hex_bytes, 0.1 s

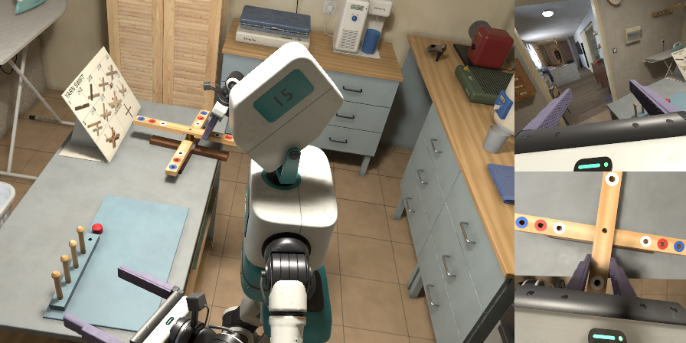R -60 1052 1570, -33 94 6, 19 0 98, 39. L -191 745 550, -90 7 44, 45 10 89, 128. Base. Camera 1151, 8 61 79, 99 -13 0

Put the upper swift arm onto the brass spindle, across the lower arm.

7F680081D800800800C52800800800800800800000800800800
